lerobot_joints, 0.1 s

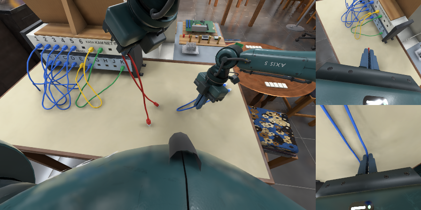R joints 90 34 -105 92 -76 69 -69, 457 -102 33, -14 21 -97, -83 -56 0, 4. L joints 141 15 -111 116 -73 100 -41, 382 122 297, 40 53 -75, 80 -60 1, 4. Torso joints 341. Base. Head 8 52. Camera 103 11 462, 61 9 -79, 14 -99 0
{"right_j1.pos": 90.4, "right_j2.pos": 33.5, "right_j3.pos": -105.3, "right_j4.pos": 92.4, "right_j5.pos": -76.1, "right_j6.pos": 68.9, "right_j7.pos": -69.4, "right_grip.pos": 4, "left_j1.pos": 140.9, "left_j2.pos": 15.4, "left_j3.pos": -111.0, "left_j4.pos": 116.0, "left_j5.pos": -73.5, "left_j6.pos": 99.9, "left_j7.pos": -41.3, "left_grip.pos": 3, "t1.pos": 341.0, "forward.pos": 0.0, "left.pos": 0.0, "turn_left.pos": 0.0, "pan.pos": 8.0, "tilt.pos": 52.0}

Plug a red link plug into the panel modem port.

{"right_j1.pos": 90.7, "right_j2.pos": 36.5, "right_j3.pos": -105.5, "right_j4.pos": 97.9, "right_j5.pos": -76.5, "right_j6.pos": 70.4, "right_j7.pos": -73.8, "right_grip.pos": 0, "left_j1.pos": 139.3, "left_j2.pos": 12.7, "left_j3.pos": -111.2, "left_j4.pos": 110.2, "left_j5.pos": -74.7, "left_j6.pos": 100.3, "left_j7.pos": -44.1, "left_grip.pos": 0, "t1.pos": 341.0, "forward.pos": 0.0, "left.pos": 0.0, "turn_left.pos": 0.0, "pan.pos": 8.0, "tilt.pos": 52.0}
